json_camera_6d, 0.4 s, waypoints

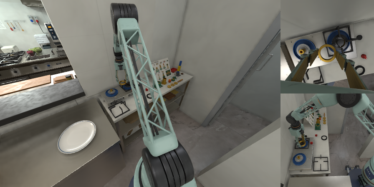R -213 -147 1124, 1 78 63, 96 -18 21, 82. Base. Camera 758, 0 -78 -62
{"arm": {"position": [-0.213, -0.147, 1.124], "rotation": [-0.275, -0.602, 0.750, 0.962, -0.177, 0.210], "gripper": 0.082}, "base": [0.000, 0.000, 0.000]}

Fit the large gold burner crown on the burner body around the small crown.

{"arm": {"position": [-0.334, -0.091, 1.087], "rotation": [-0.224, -0.608, 0.761, 0.974, -0.139, 0.176], "gripper": 0.074}, "base": [0.000, 0.000, 0.000]}
